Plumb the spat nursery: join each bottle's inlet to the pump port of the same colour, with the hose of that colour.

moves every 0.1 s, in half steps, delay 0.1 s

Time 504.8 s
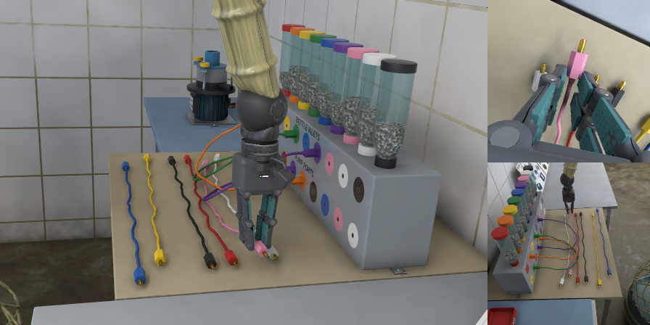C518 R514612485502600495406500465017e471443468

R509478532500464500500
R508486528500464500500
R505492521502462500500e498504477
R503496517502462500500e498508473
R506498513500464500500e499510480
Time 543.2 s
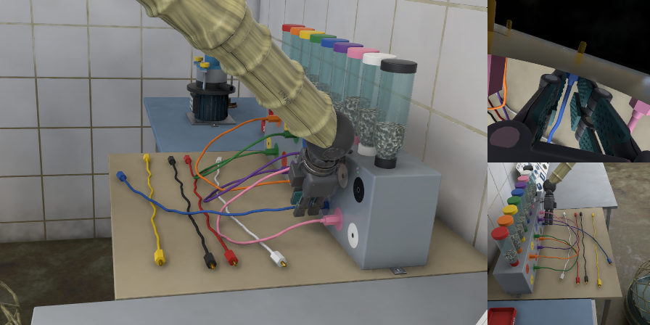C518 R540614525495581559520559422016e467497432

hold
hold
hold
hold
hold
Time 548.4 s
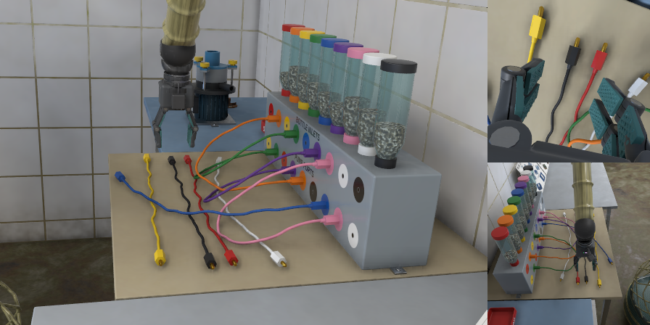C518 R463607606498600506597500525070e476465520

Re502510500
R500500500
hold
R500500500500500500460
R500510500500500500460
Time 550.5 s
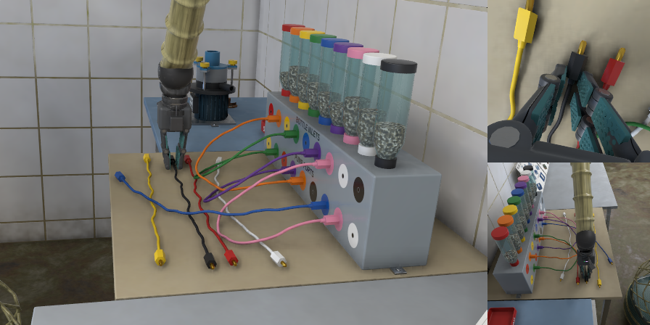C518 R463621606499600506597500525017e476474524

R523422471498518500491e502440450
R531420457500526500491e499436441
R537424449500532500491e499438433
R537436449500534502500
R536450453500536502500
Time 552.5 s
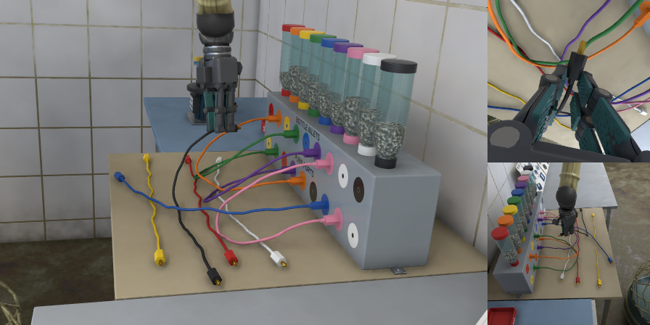C518 R494586569510598481560479423016e471439503

R537492482480528485500
R541494482480526485500e492502549
R543498483480526485500e496512550
R555504487479522482500e497522558
R565512486477518482500e498534562
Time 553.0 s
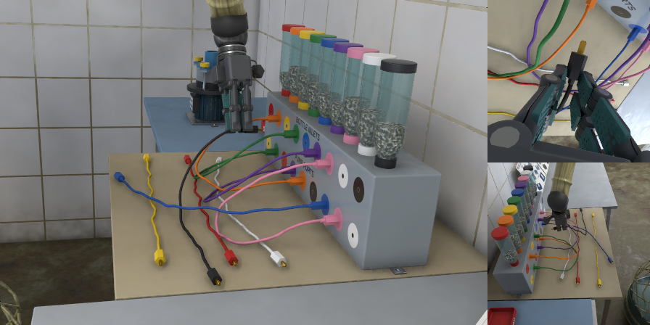C518 R505584564515591460535458416016e469439516

R566530478478514486500e504548551
R560546469484510489500e510556536
R546564455491504492500e516558511
R532576442e520558491
R522582437e519554481
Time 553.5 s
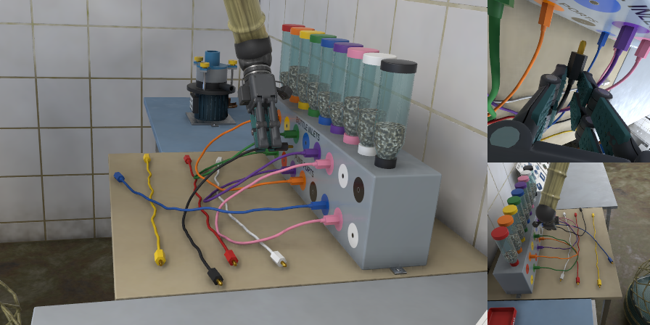C518 R520592558519581444519442421016e471452527

R522580441e519556481
R520564455
R517544470
R509520485
hold
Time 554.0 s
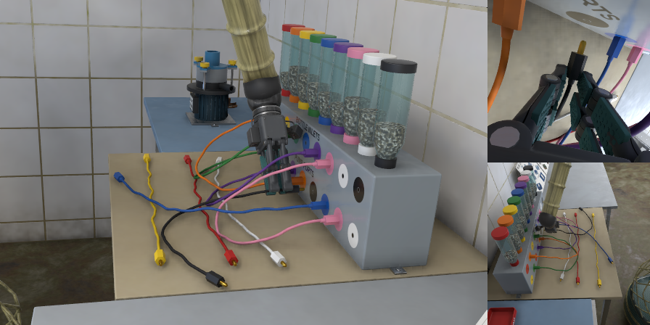C518 R527612543519581444519441422016e475465523

hold
hold
hold
hold
hold
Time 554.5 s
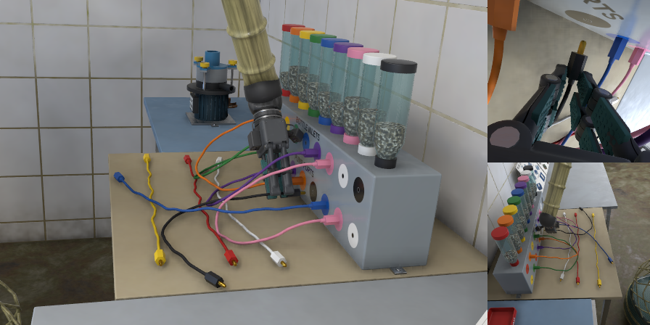C518 R527613542520581444519441422016e475466523

hold
hold
hold
R506500503
R511502506
R515502509
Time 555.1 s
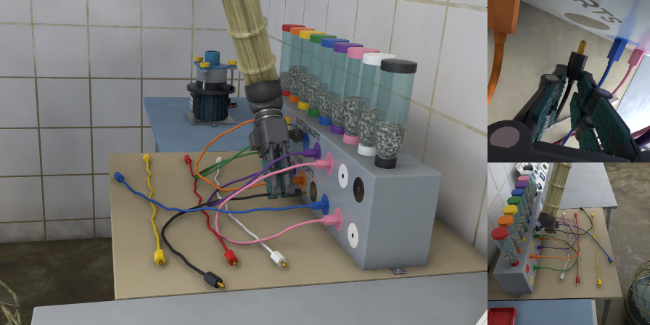C518 R528613543520581444519441422016e475466523

R515502509500502498500
R513500508
R508500503
R508500501
R512500502
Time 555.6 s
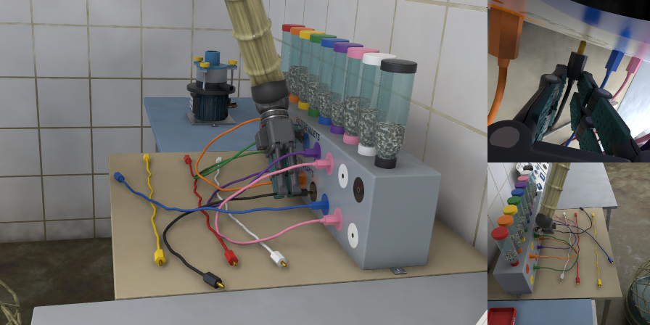C518 R532613544520581444518441421016e475468524

R513500504500498498500e501504494
R515500505501496496500
R515498505501496496500
R517498505501496494500
R521498506503494494500
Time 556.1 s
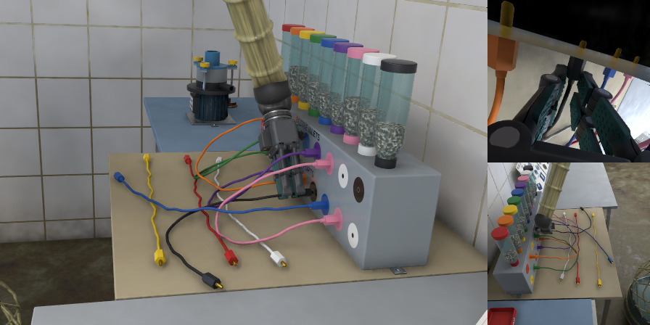C518 R534613545521580444518441422016e476470524

R525498506503494492500
R531496507
R533496507
R527496506
hold
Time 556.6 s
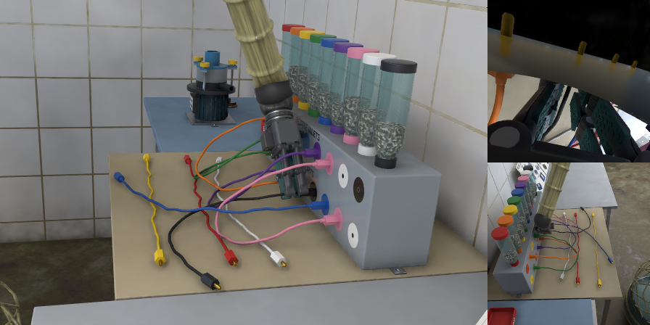C518 R535613545523580445519441421017e476470524

hold
hold
hold
hold
hold
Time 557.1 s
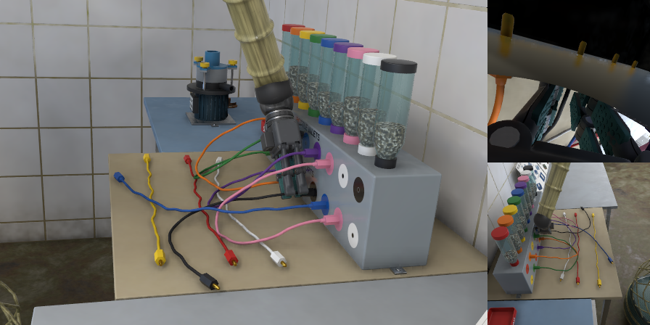C518 R535613545522580445519441421016e476470524

hold
hold
hold
hold
hold
hold
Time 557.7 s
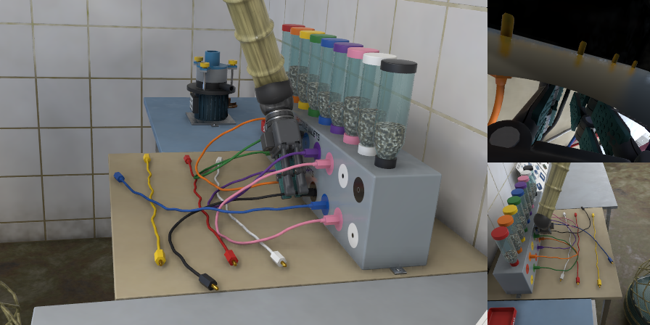C518 R535613545522580445519441421016e476470524

hold
hold
hold
hold
hold
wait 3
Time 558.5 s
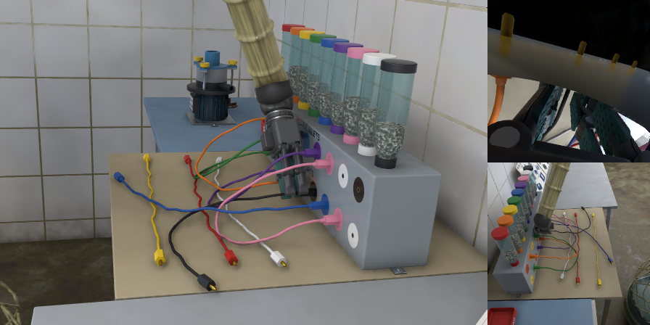C518 R535613545522580445519441421016e476470524

hold
hold
hold
R518498503
R508500501
R504500501
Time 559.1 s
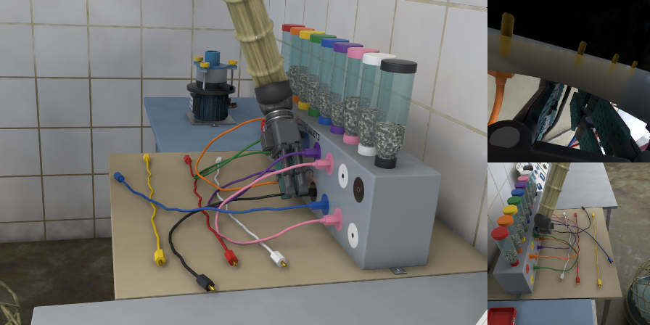C518 R535613545523580445519441421016e476470524

R504500503501498496513
R504500503
hold
hold
R498496502
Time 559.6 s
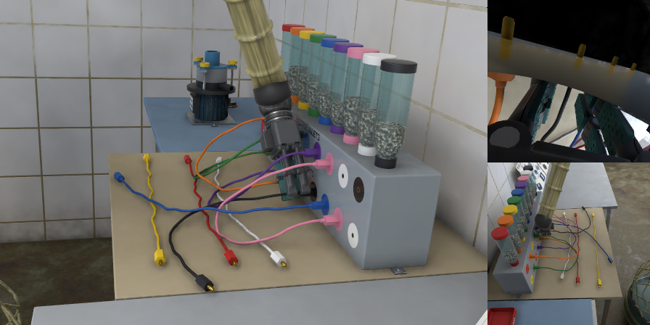C518 R536614545525580446518441421030e475469525

R490484511e498488498
R480466521
R468444533
R460426544e481434515
R455416551e480432513
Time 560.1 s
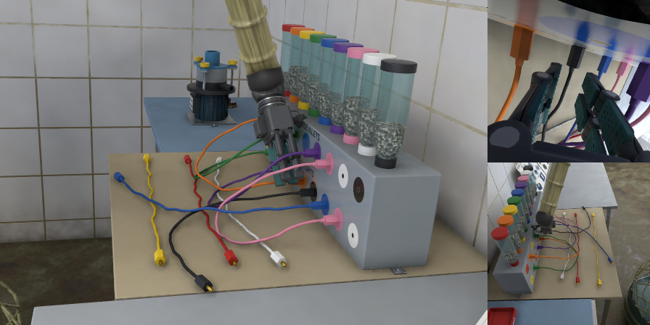C518 R531605551526580446518441421030e474462526

R453416551e478434513
R451420549e473434516
R448426546500498502500e473438514
R450444534501488506500
R452468521502478511500
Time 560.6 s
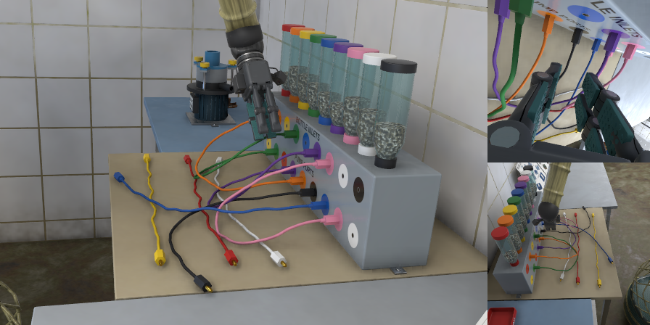C518 R518583564527580447520441421030e467443530

R452488510502472512500
R449498504504468513500e495474479
R446502505504466515500
R444506505504466515500
R444512505504466515500
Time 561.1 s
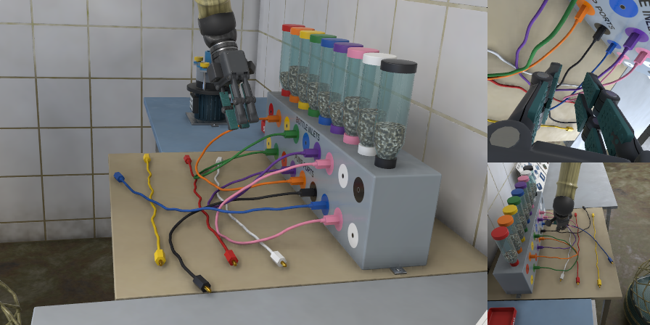C518 R504581566531585458549448430030e464434526

R445516503504466515500e501490480
R447518503504466513500e504496478
R449518504506466513540
R446520505506466515500
R446520505504466515500
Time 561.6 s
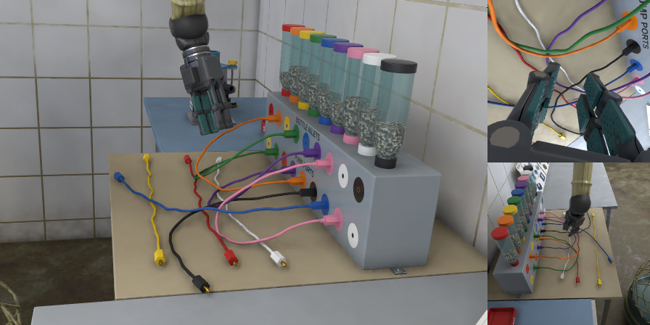C518 R489586567531591472575458449044e464431522

R447520503504466515500e507504485
R447520503504466513500e509506483
R447520503504466513500
R447522503504466515500
R447520503504466515500
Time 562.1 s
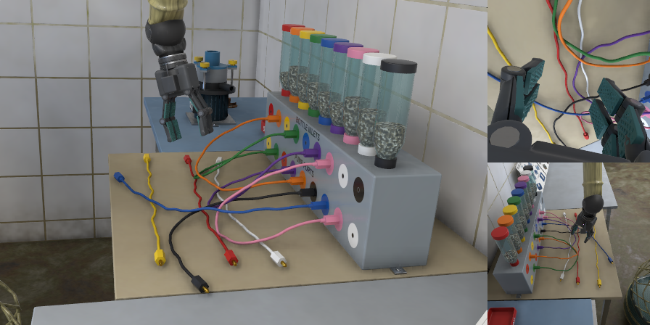C518 R476591569528595483591469472070e465432519

R447520503506466515500
R449520504506466515500e508516489
R447522503504466513500e510518489
R446520505504468513500
R446520505504468515500
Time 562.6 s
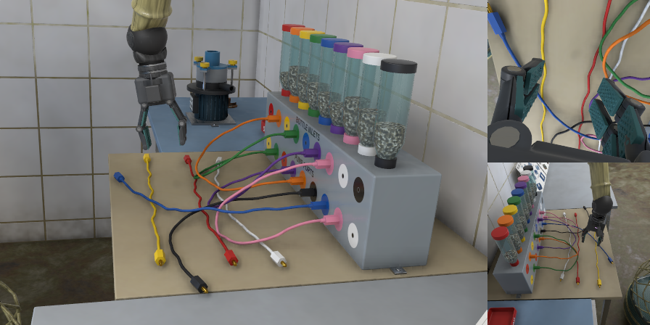C518 R460598570518598495598483505070e467435517

R447520503504466515500
R447520503504466513500
R447520503506466513500
R447520503506466515500
R451524502504466515500
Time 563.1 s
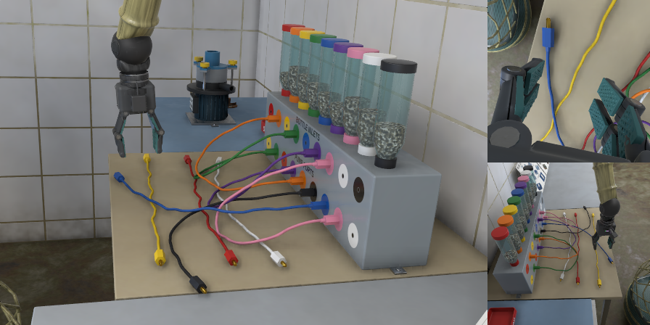C518 R446603571505600503593494536070e468439519

R459530503504468513500e505526519
R471538503503482509500e513538510
R484540501e515544505
R492526499500500500500e510530502
Re504510499
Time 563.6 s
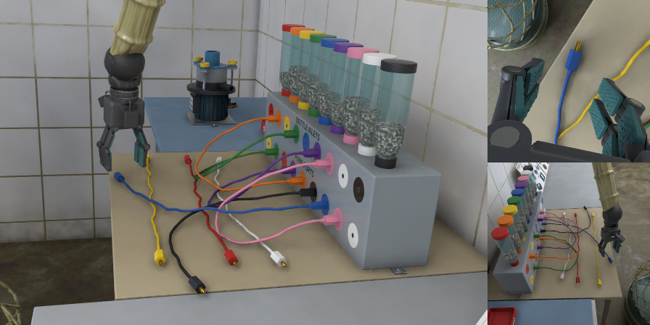C518 R438612571497600505585500552070e471447522

hold
hold
hold
hold
hold
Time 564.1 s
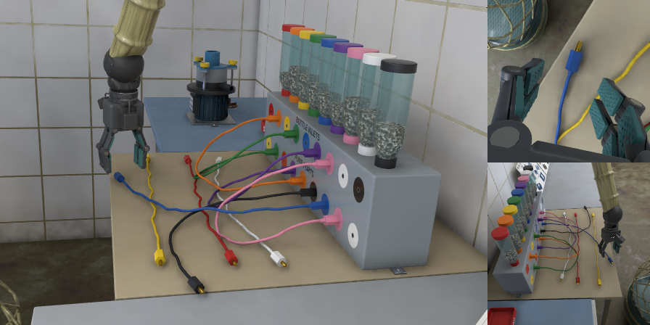C518 R438613571497600505585500552070e471449522

hold
hold
hold
hold
R500512500500500500460
R502524500500500500460
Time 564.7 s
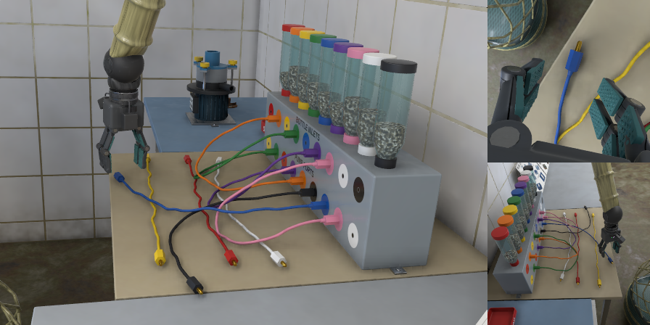C518 R438613571497600505585500552070e471449522

R502530500500500500461
R500530500
R498528500
R500524500
R500516500
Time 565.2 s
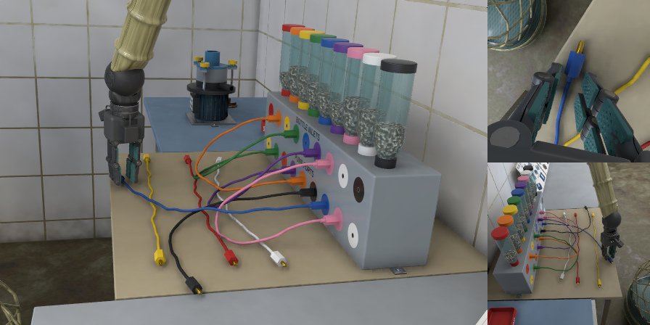C518 R438621571497600505585500552028e473456523

R500506500
hold
hold
hold
R498500500500500500487
hold
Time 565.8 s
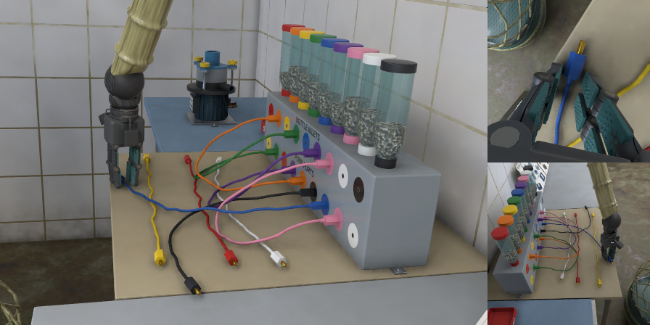C518 R438622571497600505585500552028e474458523

hold
hold
R500490500
R500470500500500500497
R511446496500506500500
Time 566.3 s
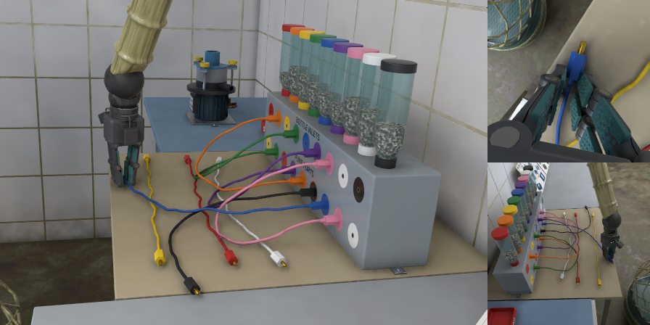C518 R438620571497600505585500552017e474458523

R529430486500516500500
R544428477500526500491
R553436472500534502491e488434439
R557444471500538502491e490448436
R555452473500538500500e492458440
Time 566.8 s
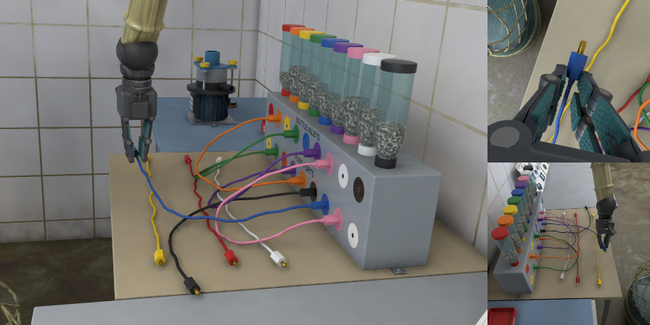C518 R448603566498600506595500532017e470440513

R551464476498536500500e494470448
R546476477498536500500e495482455
R544482479500538500500e496488461
R544486481500538500500e498492465
R543486485498538500500e499494469
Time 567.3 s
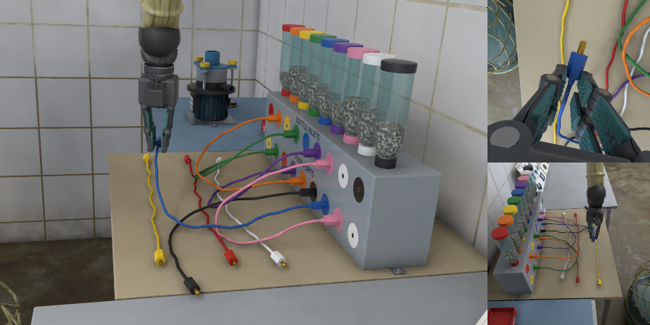C518 R461595559500600506600501497016e469433499

R541488484498538498500e499496471
R541488486500536498500e498494475
R541490486500536500500
R542490489500538500500
R542490491500538500500
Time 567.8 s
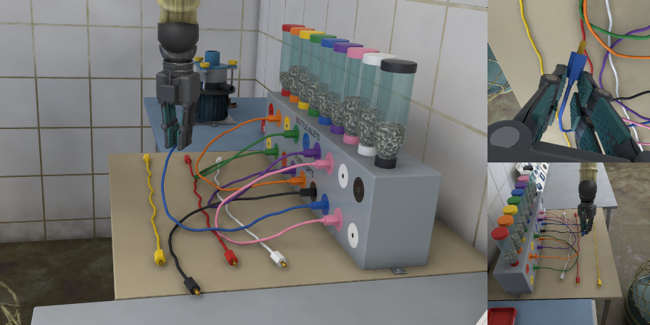C518 R473592555502600505593500463016e468431491

R542490493500536500500e498498486
R545488495498536498500e500500486
R545488495498538500500e500500490
R547490498500538500500e499498496
R549490500500538500500e501500496
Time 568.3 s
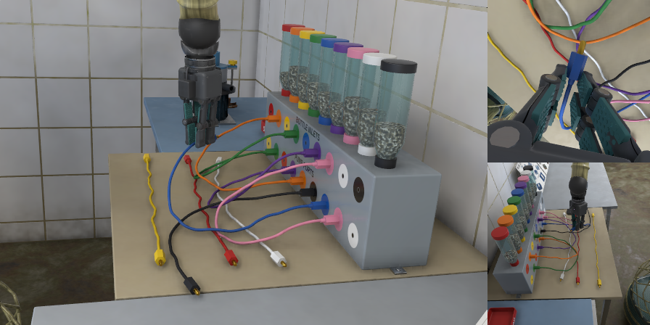C518 R485589553503600504574500433016e468431487

R552488502500536498500e500502498
R556488505500536498500
R559488510500538500500
R563488514500538500500
R566492515500536500500
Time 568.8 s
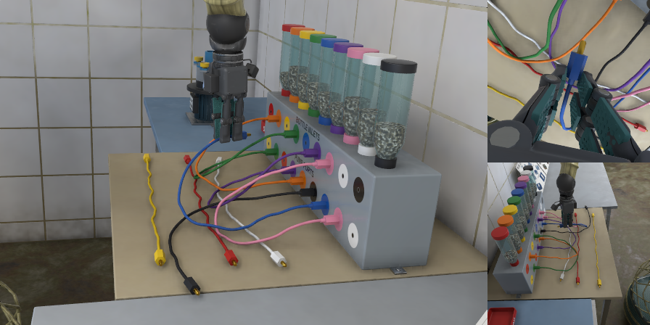C518 R500586555505600503546500411016e468432486

R574500516500532498500e514528510
R587510516500524498500e521546507
R583518514500514500500
R562524508500508500500
R536520504
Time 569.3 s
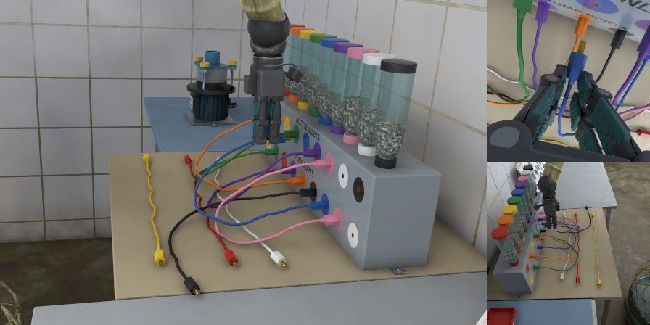C518 R521588558504600501525500403016e473441489

hold
hold
R498498500
hold
R504500503
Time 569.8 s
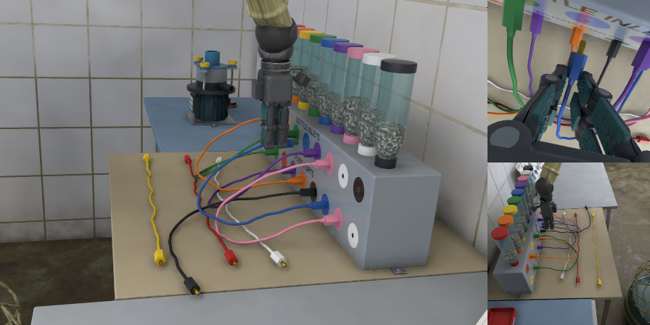C518 R524590559505600501524500403016e474445490

R505498505
R509498508500502500500
R511498508
R511500506500502500500
R510500504
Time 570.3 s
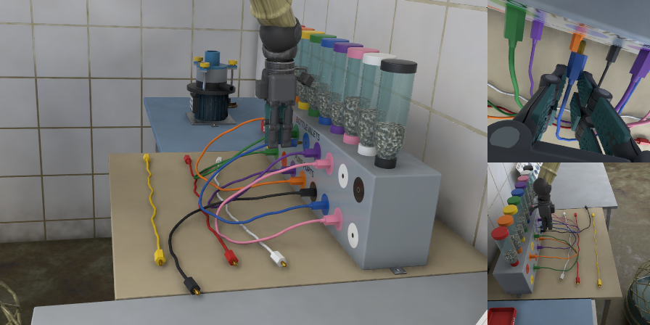C518 R526590560505600501523500403016e474446491

R510500504
R510498504
R510498504
R512498504
R513498504500500498500
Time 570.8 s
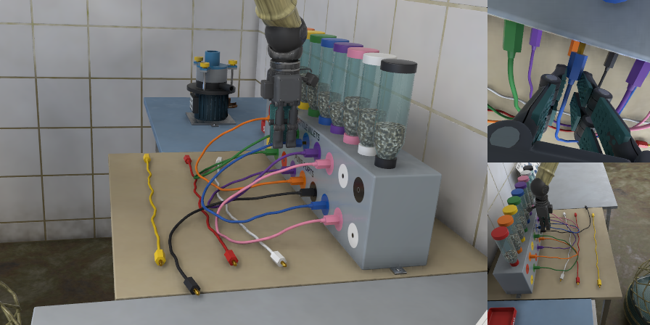C518 R529590561505600501522500403016e475447492

R517498505e502508498
R521498506e504512499
R523498506
R525498506
R531496507
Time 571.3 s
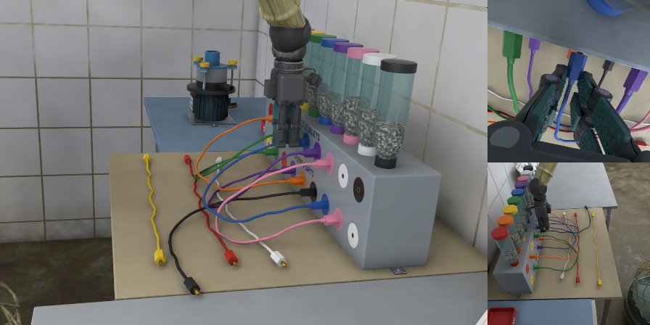C518 R530590561504600501522500403016e475450491

R533496507
hold
hold
hold
R515500505
R508500503
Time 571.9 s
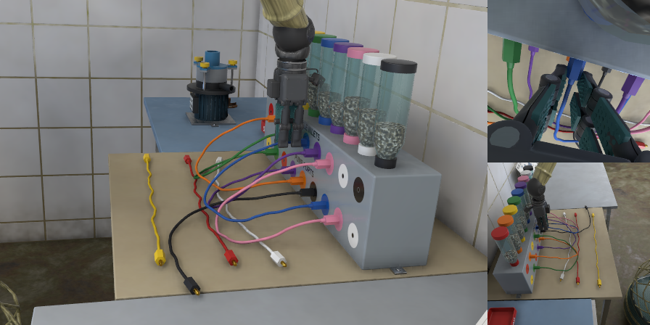C518 R531590561503600501523500403016e476451492

R504500503
R502500500500500498513
hold
hold
hold
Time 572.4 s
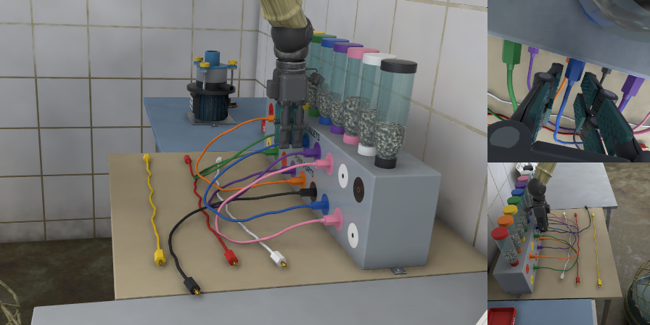C518 R532590561505600501522500402030e475449492

R498496500
R490482498
R480466499
R461458506500494498500e486458488
R447462516500484500500
